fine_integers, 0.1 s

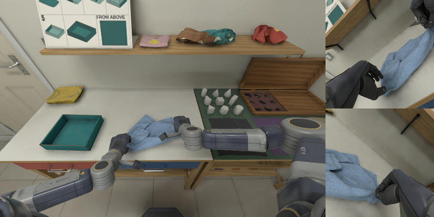R 507 -73 878, 24 3 -97, 97 11 24, 0, tips 12 38 124, 18 48 125, 3 48 126, -13 47 122, -27 49 109. L 430 175 854, 38 0 -93, -93 1 -38, 21, tips 15 -29 125, 21 -65 126, 4 -65 126, -13 -65 121, -27 -67 109. Base. Head 0 46. Camera 113 0 1445, 70 0 -72, 0 -100 0
50675,-7297,87846,19823,22114,2726,0,1209,3795,12439,1751,4779,12453,297,4826,12563,-1271,4674,12198,-2731,4932,10943,43024,17508,85396,-19959,20197,-3884,2124,1506,-2860,12474,2097,-6480,12594,386,-6488,12568,-1290,-6515,12125,-2716,-6704,10940,0,0,0,-13,7995

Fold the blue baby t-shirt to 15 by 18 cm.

50691,-7301,87835,19825,22118,2718,0,1733,6037,11582,1922,3569,11959,430,4159,12224,-1270,4668,12199,-2736,4925,10942,45256,17420,87110,-19973,20745,-3527,2320,1514,-2796,12464,2092,-6602,12500,386,-6611,12476,-1290,-6676,12128,-2724,-6954,10941,-2,9,0,-8,7970
